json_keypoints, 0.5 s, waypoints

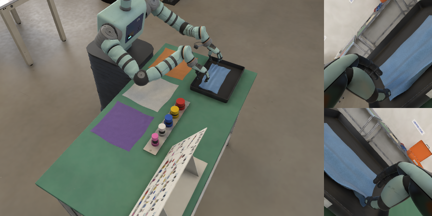R 625 -39 57, 15 1 -99, 99 2 15, 31, tips 13 18 104, 18 61 105, 4 61 106. L 622 159 56, 15 0 -99, -99 -2 -15, 31, tips 12 -18 104, 18 -62 105, 3 -62 105. Base. Camera 982 -1134 1103, -33 56 -76, 87 50 0
{"right": {"points": [607.0, -39.7, 175.2, 600.4, -39.3, 52.7, 650.6, -38.2, 60.6], "thumb": [12.7, 17.6, 104.3], "index": [17.8, 60.8, 105.3], "middle": [3.6, 61.2, 105.5]}, "left": {"points": [603.8, 158.8, 174.8, 596.9, 158.3, 52.3, 647.5, 159.6, 60.1], "thumb": [12.1, -17.8, 104.1], "index": [17.7, -61.7, 105.0], "middle": [3.4, -61.5, 105.1]}, "base": [0.0, 0.0, 0.000]}

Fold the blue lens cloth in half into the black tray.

{"right": {"points": [610.6, -39.2, 190.8, 595.9, -39.6, 68.5, 651.1, -38.4, 74.5], "thumb": [12.6, 15.2, 104.3], "index": [17.8, 62.6, 105.3], "middle": [3.6, 63.0, 105.5]}, "left": {"points": [608.1, 159.6, 189.7, 592.8, 158.6, 67.5, 647.8, 159.9, 73.1], "thumb": [13.1, -15.6, 104.1], "index": [17.7, -63.4, 105.0], "middle": [3.4, -63.0, 105.1]}, "base": [0.0, 0.3, 0.000]}
